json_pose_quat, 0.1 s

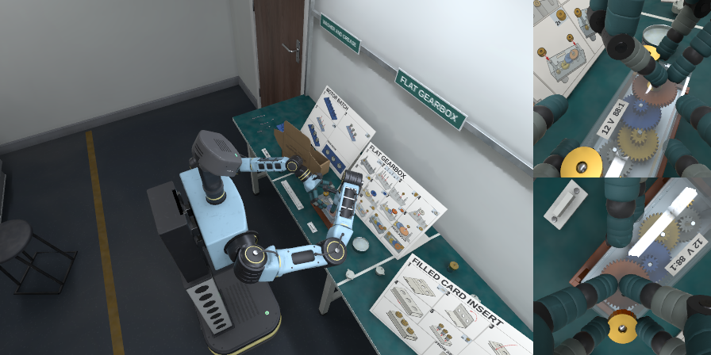R 537 -54 98, -9 10 -99, 74 67 0, 0, tips 19 -11 129, 19 6 128, -19 17 131, -19 -17 131. L 535 18 88, 38 -76 -53, -90 -44 0, 75, tips 19 45 131, 19 -46 131, -19 -40 132, -19 40 132. Base. Camera -24 -658 1259, 24 60 -76, 91 -42 -4
{"right": {"position": [0.537, -0.054, 0.098], "rotation": [0.061, -0.404, -0.912, -0.027], "gripper": 0.000, "thumb": [0.019, -0.011, 0.129], "index": [0.019, 0.006, 0.128], "middle": [-0.019, 0.017, 0.131], "ring": [-0.019, -0.017, 0.131]}, "left": {"position": [0.535, 0.018, 0.088], "rotation": [0.255, 0.742, -0.463, 0.413], "gripper": 0.075, "thumb": [0.019, 0.045, 0.131], "index": [0.019, -0.046, 0.131], "middle": [-0.019, -0.040, 0.132], "ring": [-0.019, 0.040, 0.132]}, "base": [0.000, 0.000, 0.000]}

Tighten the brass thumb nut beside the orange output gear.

{"right": {"position": [0.546, -0.049, 0.099], "rotation": [0.050, -0.673, -0.737, -0.044], "thumb": [0.019, -0.007, 0.127], "index": [0.019, 0.001, 0.125], "middle": [-0.019, 0.003, 0.126], "ring": [-0.019, -0.002, 0.126]}, "left": {"position": [0.534, 0.018, 0.088], "rotation": [0.253, 0.745, -0.458, 0.414], "thumb": [0.019, 0.046, 0.131], "middle": [-0.019, -0.026, 0.131], "ring": [-0.019, 0.025, 0.131]}, "base": [0.000, 0.000, -0.001]}
